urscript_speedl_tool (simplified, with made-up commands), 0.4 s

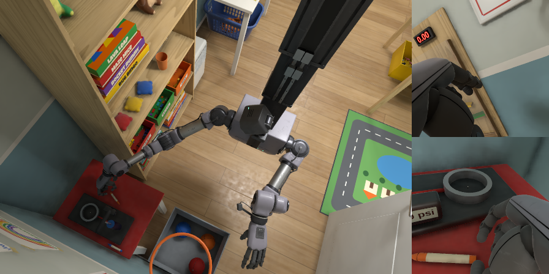R -465 1618 330, 26 89 -37, -90 10 -42, 13, tips 15 27 109, 23 66 110, 5 44 74, -11 40 66, -27 38 60. L 222 1158 8, -24 86 -46, 1 47 88, 96, tips 15 12 123, 26 -105 124, 5 -106 125, -16 -106 122, -40 -102 103. Base. Camera 1639, 6 92 39, 100 -6 0

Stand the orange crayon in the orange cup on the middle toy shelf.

right: speedl(in_tool([0.001, 0.000, 0.005, 0.01, 0.02, 0.01]), a=5)
right: rq_move(220)
right: set_thumb([0.000, 0.000, 0.000])
right: set_index([0.000, 0.000, 0.000])
right: set_middle([0.000, 0.000, 0.000])
right: set_ring([0.000, 0.000, 0.000])
right: set_little([0.000, 0.000, 0.000])
left: speedl(in_tool([0.000, 0.000, 0.000, 0.00, 0.00, 0.00]), a=5)
left: rq_move(0)
left: set_thumb([0.000, 0.000, 0.000])
left: set_index([0.000, 0.000, 0.000])
left: set_middle([0.000, 0.000, 0.000])
left: set_ring([0.000, 0.000, 0.000])
left: set_little([0.000, 0.000, 0.000])
set_base([0.000, 0.000, 0.000])
